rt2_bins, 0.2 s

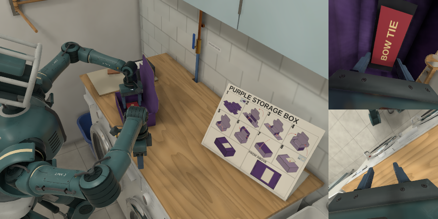R 418 -167 136, 0 0 -100, 17 99 0, 55. L 487 315 32, -1 0 -100, -100 -3 1, 69. Base. Camera 273 -947 980, 23 76 -61, 96 -29 0

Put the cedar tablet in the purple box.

0 128 128 128 128 128 128 128 128 128 152 128 128 128 94 128 128 128
